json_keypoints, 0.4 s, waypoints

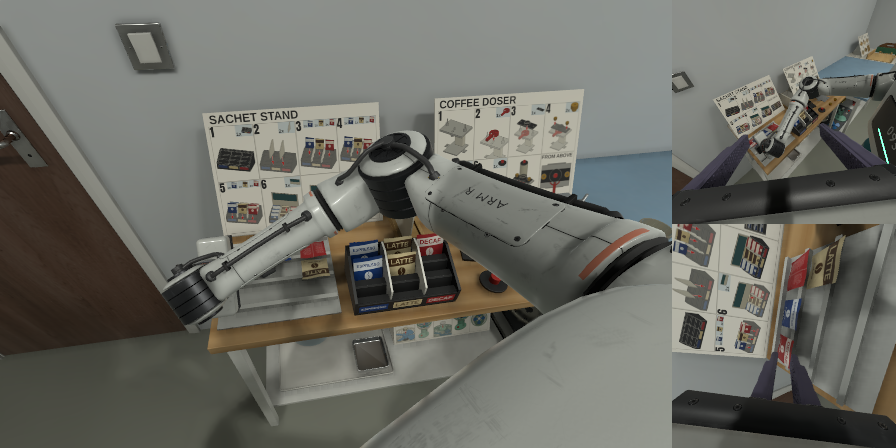R 597 -86 61, 69 -30 -66, -61 26 -75, 22. L 333 83 462, 34 -78 -53, -90 -44 7, 128. Base. Camera 139 -44 570, 60 -39 -70, -54 -84 0
{"right": {"points": [514.6, -50.1, 140.5, 609.9, -91.6, 76.9, 584.2, -80.6, 45.2]}, "left": {"points": [292.3, 175.8, 526.4, 266.3, 50.5, 467.3, 399.2, 114.9, 457.4]}, "base": [0.0, 0.0, 0.000]}

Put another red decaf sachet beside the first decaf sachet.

{"right": {"points": [518.1, -53.2, 117.9, 613.3, -94.5, 53.9, 587.6, -83.1, 22.3]}, "left": {"points": [292.2, 175.7, 526.5, 266.1, 50.4, 467.4, 399.0, 114.7, 457.5]}}
